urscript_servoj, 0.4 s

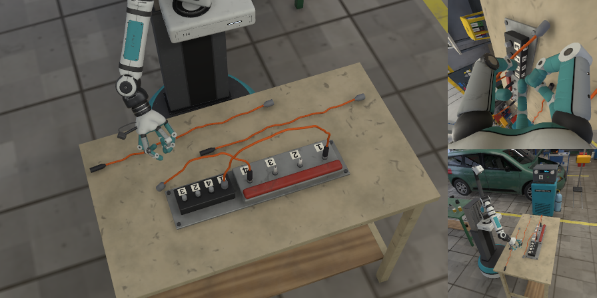R joints 37 29 112 -105 -37 -56, 617 -239 939, 66 23 -72, -60 74 -31, 19, tips 0 -28 145, 26 -8 108, 8 10 139, -7 10 139, -25 -8 108. Torso joints 654. Base. Camera 1724 -279 2618, -53 11 -84, 28 96 -4
servoj([0.6508, 0.5134, 1.9489, -1.8267, -0.6493, -0.9754])
rq_move(224)
set_thumb([0.000, -0.028, 0.145])
set_index([0.026, -0.008, 0.108])
set_middle([0.008, 0.010, 0.139])
set_ring([-0.007, 0.010, 0.139])
set_little([-0.025, -0.008, 0.108])
set_torso([0.654])
set_base([0.000, 0.000, 0.0000])

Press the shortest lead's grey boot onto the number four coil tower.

servoj([0.6785, 0.7254, 1.6816, -2.1116, -0.7047, -0.9158])
rq_move(213)
set_index([0.026, -0.009, 0.108])
set_middle([0.011, 0.015, 0.146])
set_ring([-0.010, 0.014, 0.145])
